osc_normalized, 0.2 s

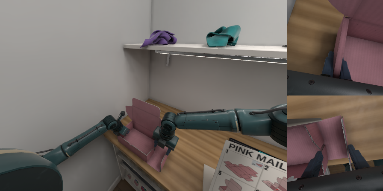R 423 32 88, 2 7 -100, -28 -96 -7, 60. L 503 290 25, 49 -13 -86, -28 -96 -2, 9. Base. Head 19 31. Camera 112 28 589, 81 28 -51, 32 -95 0

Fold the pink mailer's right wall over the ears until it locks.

[-0.065, -0.219, -0.034, 0.000, 0.000, 0.000, -0.10, 0.000, 0.000, 0.000, 0.000, 0.000, 0.000, 1.00, 0.000, 0.000, 0.000, 0.000, 0.000]
